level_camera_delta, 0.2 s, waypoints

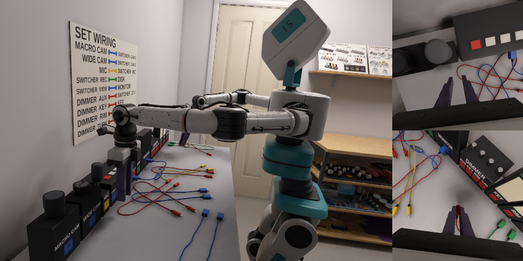R -45 390 1276, -28 94 -19, -56 0 83, 11. L -194 392 675, 0 100 0, 17 0 99, 28. Base. Camera 468, 2 23 97, 100 -9 0

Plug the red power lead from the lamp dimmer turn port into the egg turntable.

R479499498500535500489 L500500500500500500500 B500500500
